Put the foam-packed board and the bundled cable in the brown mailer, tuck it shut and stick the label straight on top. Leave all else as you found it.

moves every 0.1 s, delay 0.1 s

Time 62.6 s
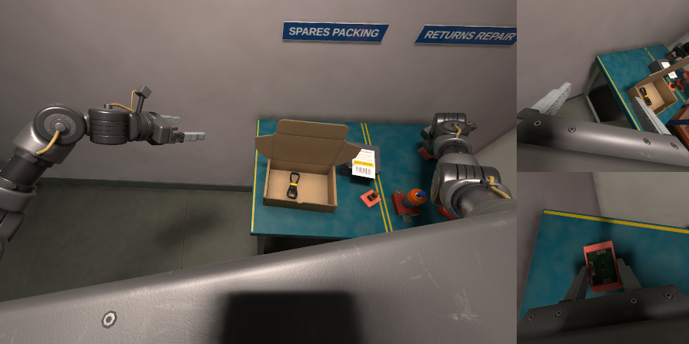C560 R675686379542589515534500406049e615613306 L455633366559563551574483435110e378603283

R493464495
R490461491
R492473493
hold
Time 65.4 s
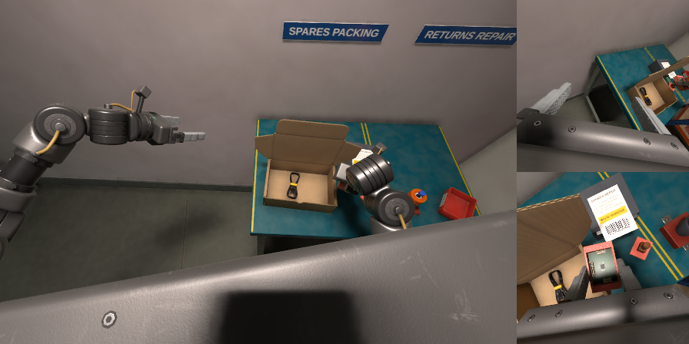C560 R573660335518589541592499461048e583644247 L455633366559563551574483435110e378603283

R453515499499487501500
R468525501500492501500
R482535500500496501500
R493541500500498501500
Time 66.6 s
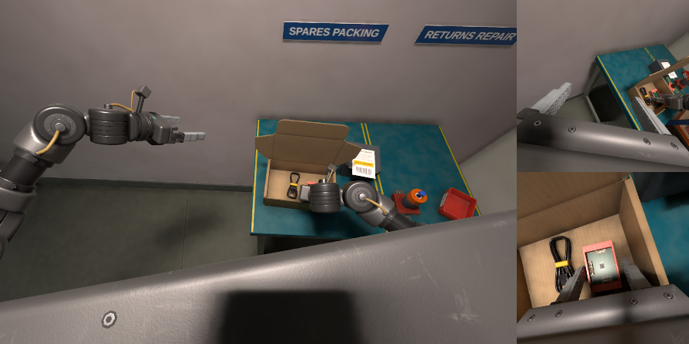C560 R553685335510589544598499478065e610634271 L455633366559563551574483435110e378603283

hold
R500500500
hold
hold
hold
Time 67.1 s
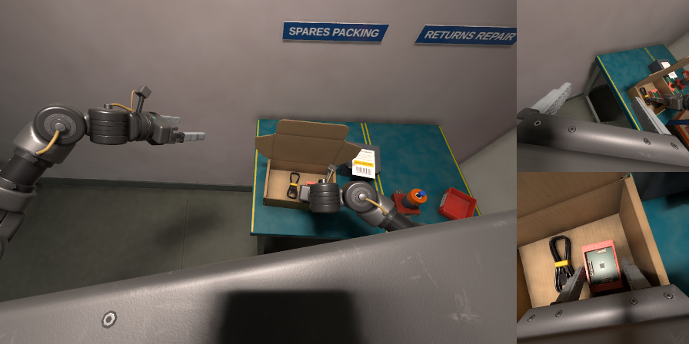C560 R553685334510590543598500478065e610634270 L455633366559563551574483435110e378603283

hold
R500499500
hold
hold
hold
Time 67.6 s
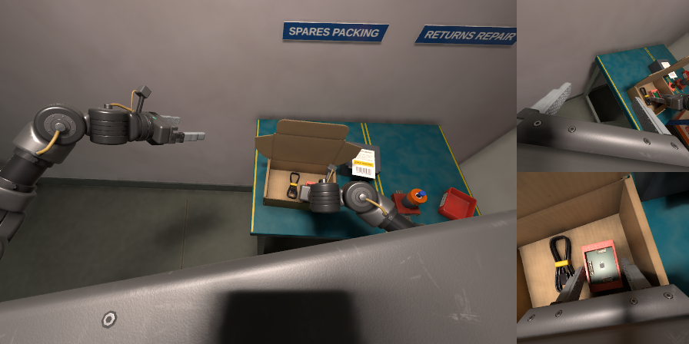C560 R553685334510590543598500478065e609634270 L455633366559563551574483435110e378603283

R499485501
R499471501
R500464498500500500500
R501462499
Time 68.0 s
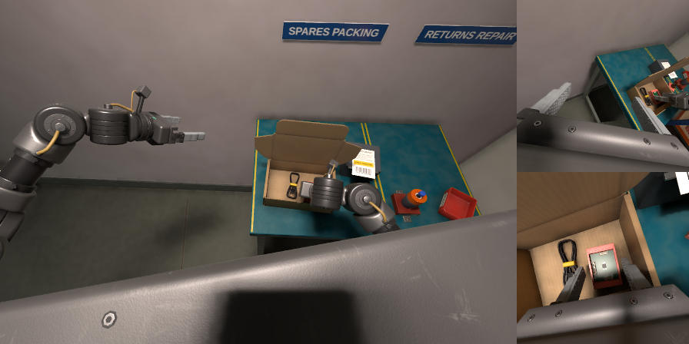C560 R552678334510590543598500478065e600639260 L455633366559563551574483435110e378603283

R502463500
R502466501
R502478501
hold
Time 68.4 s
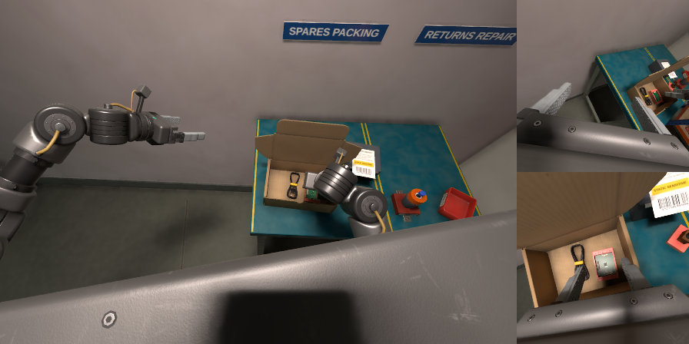C560 R553664334509590543598500479065e580645250 L455633366559563551574483435110e378603283

R501498500
hold
hold
B498500496
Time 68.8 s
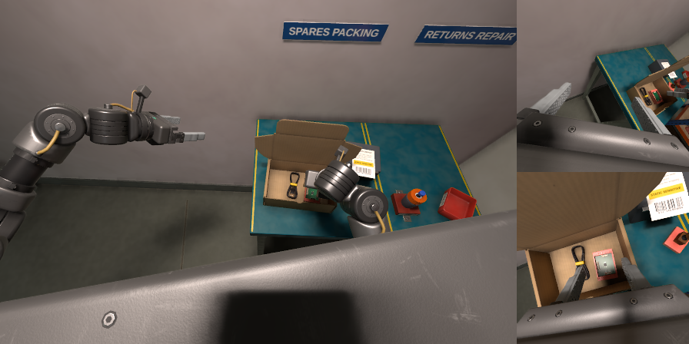C560 R553663335510590543598500478065e578645250 L455633366559563551574483435110e378603283

B491500483
B481501465
R502499497 L503498498 B473501447
B468502437
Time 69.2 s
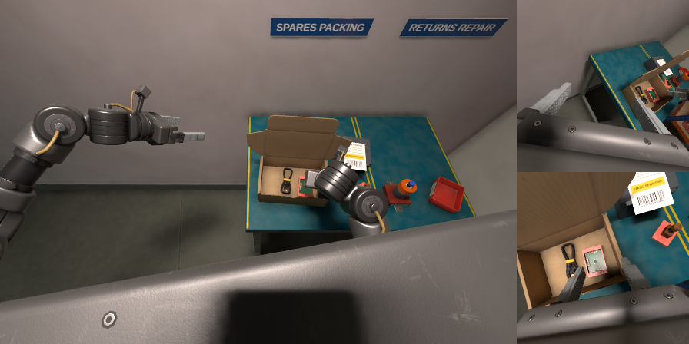C561 R553663334510590543598499478065e579645252 L455633366559563550574482435110e377603281

L503498498 B465502433
B466502435
B470502444
B478501458
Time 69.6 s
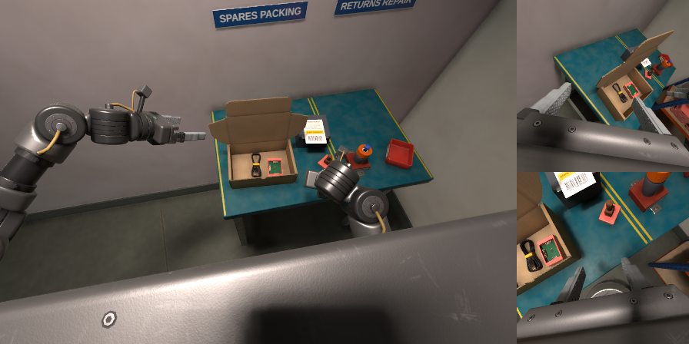C560 R553663335510590543598500478065e577645253 L455633366559563551574483435110e376603282

B487501475
L498501502
R498501503 L497502502
hold
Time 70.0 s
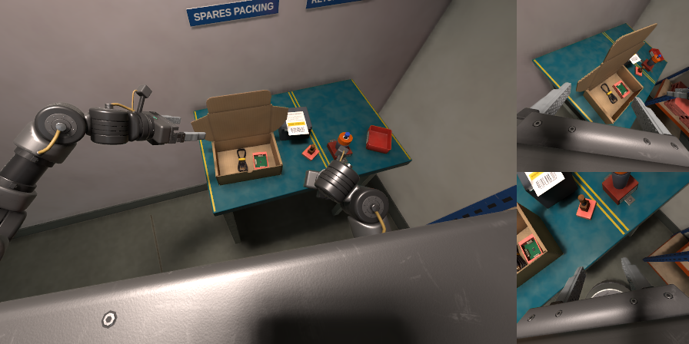C560 R553663335510589544598500478065e578645250 L455633367559563551574483435110e378603284

hold
hold
L501499499
hold
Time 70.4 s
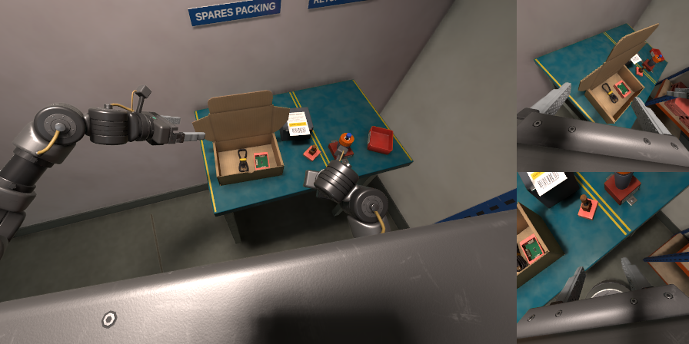C560 R553663335510590543598500478065e578645250 L455633366559563551574483435110e378603283

hold
hold
hold
R495510507502493499478 L499504499501503507460 B500500500
